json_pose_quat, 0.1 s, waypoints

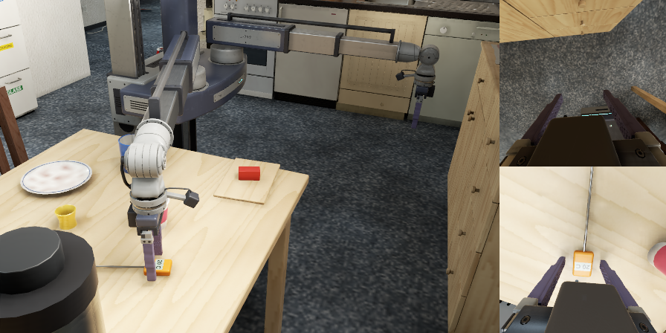R 334 -859 768, 0 0 -100, -37 93 0, 68. L 793 169 769, 0 0 -100, 0 -100 0, 80. Camera 762 -1480 1401, -30 82 -48, 93 36 3
{"right": {"position": [0.334, -0.859, 0.768], "rotation": [0.000, 0.187, -0.982, -0.001], "gripper": 0.068}, "left": {"position": [0.793, 0.169, 0.769], "rotation": [0.001, -1.000, 0.000, 0.001], "gripper": 0.080}}

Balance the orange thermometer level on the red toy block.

{"right": {"position": [0.333, -0.859, 0.759], "rotation": [0.000, 0.194, -0.981, -0.001]}, "left": {"position": [0.793, 0.170, 0.761]}}
